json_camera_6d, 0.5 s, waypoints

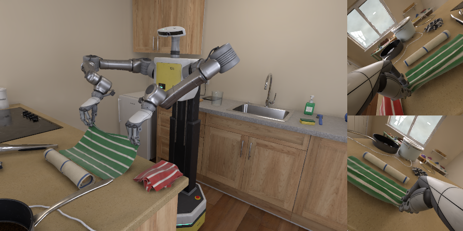R -445 47 1109, 2 98 21, -61 18 -77, 0, tips 17 44 136, 25 54 136, 6 54 137, -11 51 132. L -173 115 912, -5 96 26, 60 -18 78, 0, tips 17 -43 135, 26 -54 136, 6 -53 136, -11 -52 132. Base. Camera 1400, 4 -96 -28
{"right": {"position": [-0.445, 0.047, 1.109], "rotation": [0.791, 0.117, -0.601, -0.612, 0.179, -0.770], "gripper": 0.000, "thumb": [0.017, 0.044, 0.136], "index": [0.025, 0.054, 0.136], "middle": [0.006, 0.054, 0.137], "ring": [-0.011, 0.051, 0.132]}, "left": {"position": [-0.173, 0.115, 0.912], "rotation": [-0.797, -0.200, 0.570, 0.602, -0.180, 0.778], "gripper": 0.000, "thumb": [0.017, -0.043, 0.135], "index": [0.026, -0.054, 0.136], "middle": [0.006, -0.053, 0.136], "ring": [-0.011, -0.052, 0.132]}, "base": [0.000, 0.000, 0.000]}

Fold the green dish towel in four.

{"right": {"position": [-0.417, 0.063, 1.155], "rotation": [0.787, 0.127, -0.604, -0.613, 0.279, -0.739], "gripper": 0.000, "thumb": [0.019, 0.065, 0.129], "index": [0.023, 0.045, 0.132], "middle": [0.006, 0.047, 0.133], "ring": [-0.011, 0.052, 0.132]}, "left": {"position": [-0.144, 0.131, 0.958], "rotation": [-0.794, -0.200, 0.574, 0.608, -0.281, 0.743], "gripper": 0.001, "thumb": [0.019, -0.061, 0.128], "index": [0.022, -0.043, 0.132], "middle": [0.006, -0.047, 0.133], "ring": [-0.011, -0.052, 0.132]}, "base": [0.000, 0.000, 0.000]}
